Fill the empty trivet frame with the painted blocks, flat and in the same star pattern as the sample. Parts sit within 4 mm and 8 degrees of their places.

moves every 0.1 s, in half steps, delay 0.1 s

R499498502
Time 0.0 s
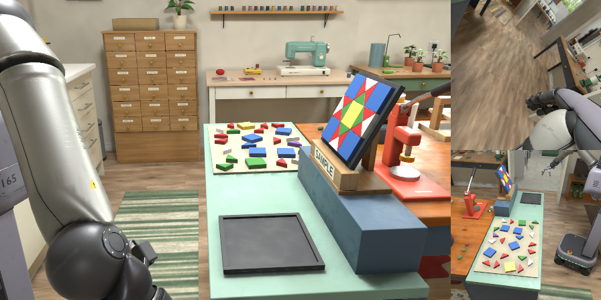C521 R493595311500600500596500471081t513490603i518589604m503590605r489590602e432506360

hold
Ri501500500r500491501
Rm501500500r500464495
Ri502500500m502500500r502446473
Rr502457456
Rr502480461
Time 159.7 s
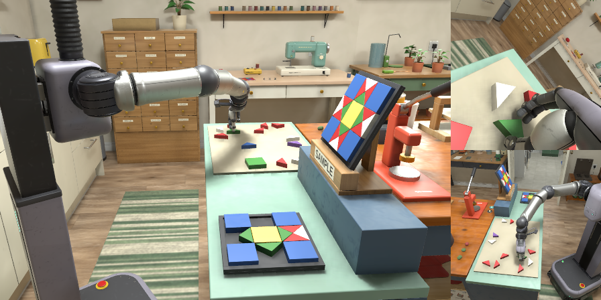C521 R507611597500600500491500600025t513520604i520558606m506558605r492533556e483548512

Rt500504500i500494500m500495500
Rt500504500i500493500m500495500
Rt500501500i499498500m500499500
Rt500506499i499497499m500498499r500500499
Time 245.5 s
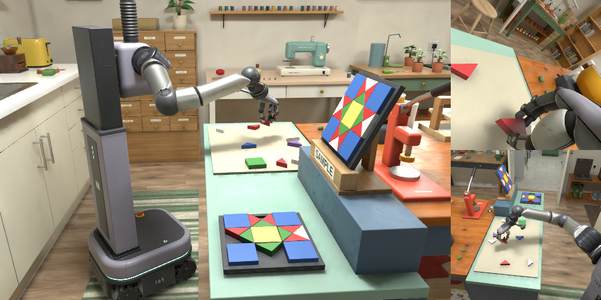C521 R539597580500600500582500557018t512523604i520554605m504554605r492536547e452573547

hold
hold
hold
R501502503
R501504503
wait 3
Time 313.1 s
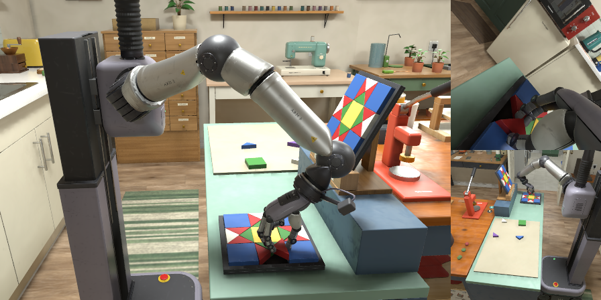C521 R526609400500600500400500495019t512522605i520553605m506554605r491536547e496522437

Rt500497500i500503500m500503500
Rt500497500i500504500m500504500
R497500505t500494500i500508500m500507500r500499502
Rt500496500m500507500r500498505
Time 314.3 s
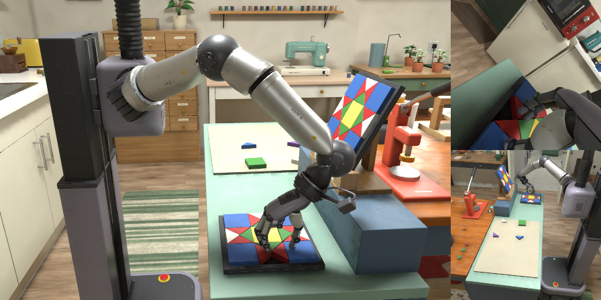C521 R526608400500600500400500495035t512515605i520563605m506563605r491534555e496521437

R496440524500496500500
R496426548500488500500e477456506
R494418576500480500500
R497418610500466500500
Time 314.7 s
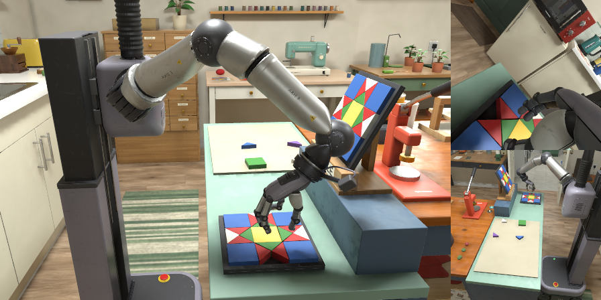C521 R526598404500600500400500491035t512515605i520563605m506563605r491534555e494514439

R500418636500452500500e469426559
R505432654502438501500e470434567
R509452659501430503500e478450567
R515474654501424503500e484466565
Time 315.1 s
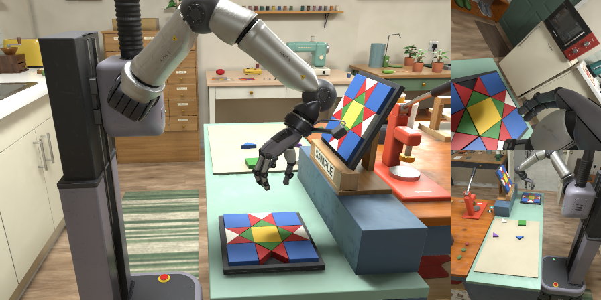C521 R526585427500600500407500462035t512515605i520563605m506563605r491534555e488500451

R520490643500422500500e492478558
R524498631502420501500e492484550
R523500621502420501500e493488541
R524500612502420501500e493490534
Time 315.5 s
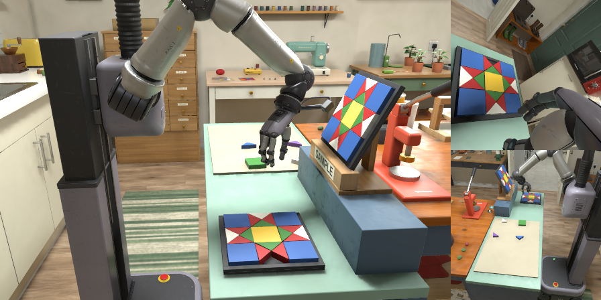C521 R530583451499600499434499425035t512515605i520563605m506563605r491534555e485494465

R527500604501420498500e491492528
R528502597501420498500e490492522
R528502590500420500500e488492514
R528502585502420501500
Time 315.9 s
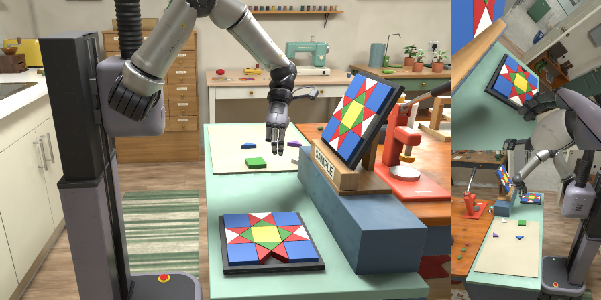C521 R534583468500600499477499403035t512515605i520563605m506563605r491534555e484493474

R529500581502420501500
R528500575500420500500
R527500573501420498500e489490488
R528500568501420498500e492492477
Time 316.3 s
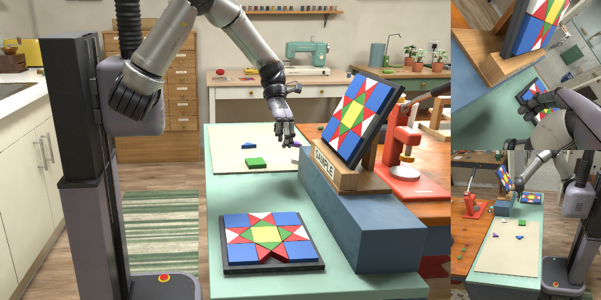C521 R539583482499600499524500403035t512515605i520563605m506563605r491534555e483492479

R529502567501420498500e494494469
R530502562500420500500
R529500559500420500500
R526500557500420500500
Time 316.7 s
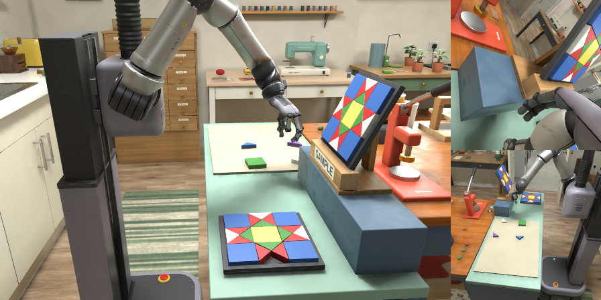C521 R545583494499600499571500429035t512515605i520563605m506563605r491534555e482491478

R527500553501420498500
R526500550503420499500e507502441
R527502548502420501500e512508433
R527502545500420500500e517514427
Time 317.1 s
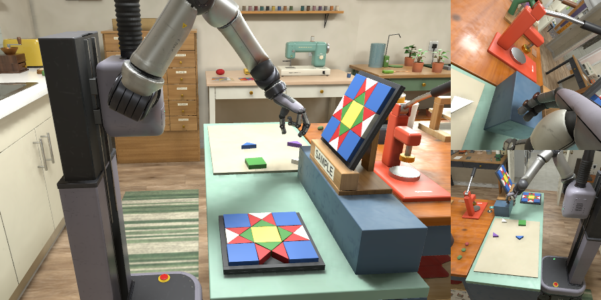C521 R549583502499600500595501470035t512515605i520563605m506563605r491534555e483492474

R527502545500420500500
R526504543501420498500
R526510540501418498500
R525524537501418498500
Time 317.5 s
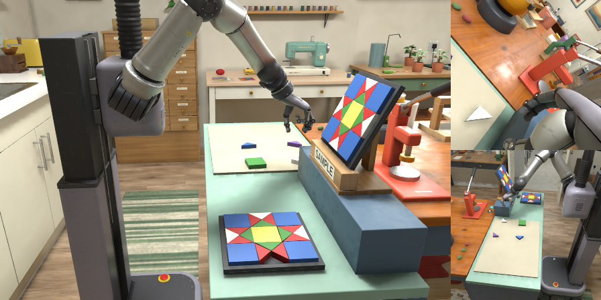C521 R553583509499600500599501512035t512515605i520563605m506563605r491534555e487495468

R525544534501420498500
R524566532501422498500
R522584528500424500500
R518592523500434500500
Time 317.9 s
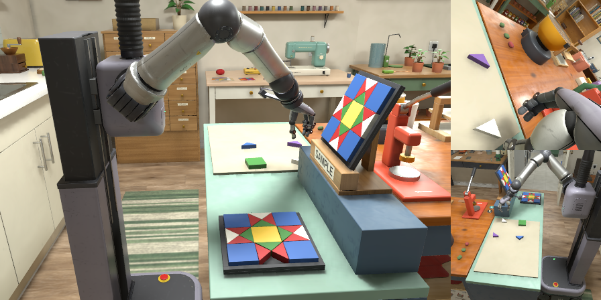C521 R557591515499600500583501556035t512515605i520563605m506563605r491534555e495505459

R515592517501446498500
R508578513501462498500
R503558509501478498500
R498536506500490500500
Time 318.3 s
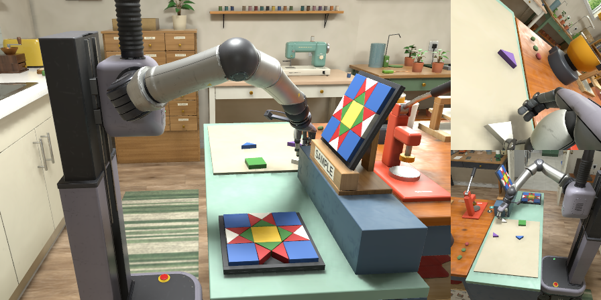C521 R560606517499600500561500579035t512515605i520563605m506563605r491534555e506527452

hold
hold
R498502503
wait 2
R496514502t500505500i500496500m500496500e496520471
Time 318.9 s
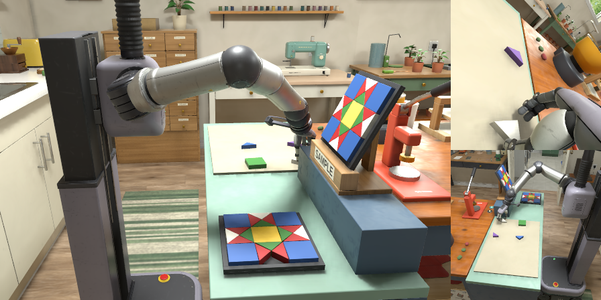C521 R560608518499600500560501580035t512515605i520563605m506563605r491534555e506528452

R496524502t500506500i500495500m500495500
R496524502t500506500i500495500
Rt500505500i500495500m500495500
Rt500505500i500495500m500495500
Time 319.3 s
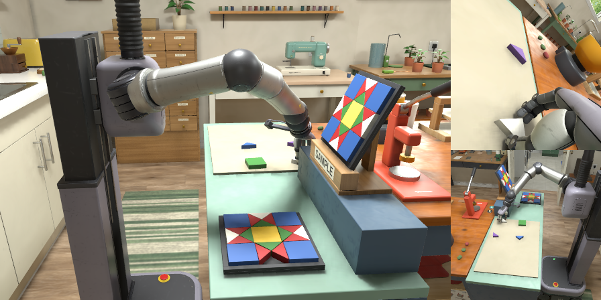C521 R560611517499600500560501580025t512521605i520558605m506559605r491534555e507530452

Rt500505500i500495500m500495500
Rt500501500i500499500m499500500
Rt501505498i499498499m500499499
Rt501510497i499497499m500497498r500500498
Rt501512496i499495498m500495498
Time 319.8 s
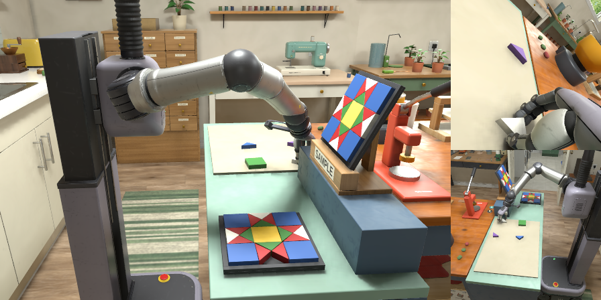C521 R560611517499600500560501580020t512523605i520555605m505556605r491534555e507530452

Rr500500498
Rt501510497i499494498m500494498r500500498
R498496503r500500498
R498486503i499494499r500500498
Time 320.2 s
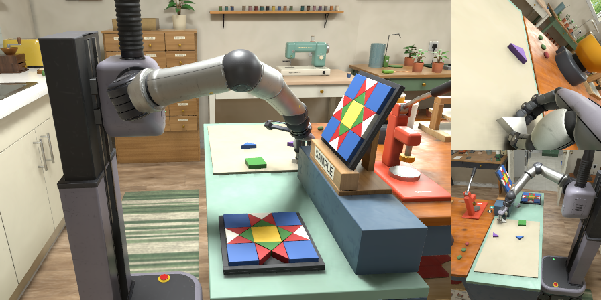C521 R560612517499600500560501580018t513525604i520555605m505556605r491534552e507530452

R493470500500498500500
R482454495500496500500r500500498
R461446483500490500500
R437446468500484500500
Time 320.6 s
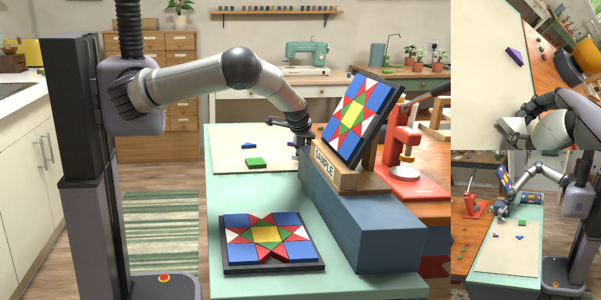C521 R559606517499600500559501581018t512525604i520555605m506555605r491534550e504526449

R412458451500478500500r500501498
R389476435500472500500e420510369
R374490425500468500500e406530359
R367498418500464500500e391550356
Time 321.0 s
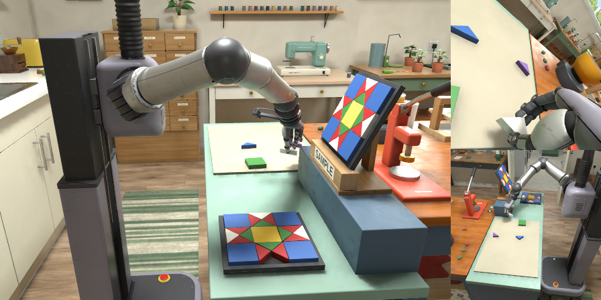C521 R544599507500600500548500588018t512525604i520555605m506555605r491535548e494524432

R369500412499464502500r500501499e374566359
R373502407499464502500
R381504398499466502500
R390504392499466502500
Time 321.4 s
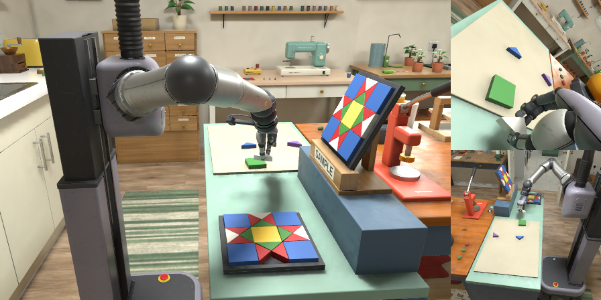C521 R525598493500600500531500595018t512525604i520555605m506555605r491536547e480530417

R404504382499468502500
R418504372501468503500
R438504362501472503500
R461504353499474502500
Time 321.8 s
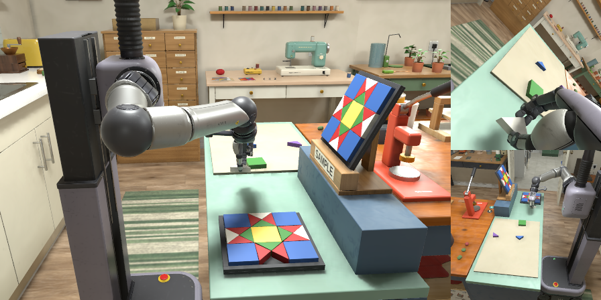C521 R507598470501600500511499599018t512525604i520555605m506555605r491536547e447557403

R481504348498480503500
R501504345498484503500
R518502344498486503500
R531502346499490502500
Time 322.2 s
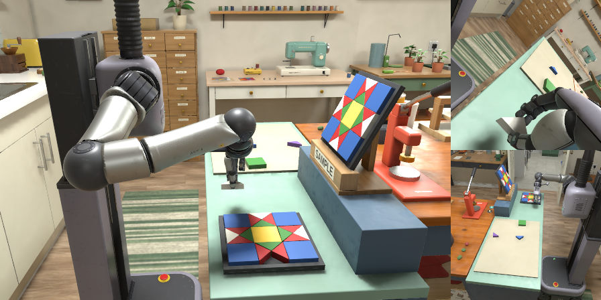C521 R504599444501600501499499600018t512525604i520555605m506555605r491536547e437565405

R543502347499492502500
R551502350499494502500
R553504357
R554510367497496501500
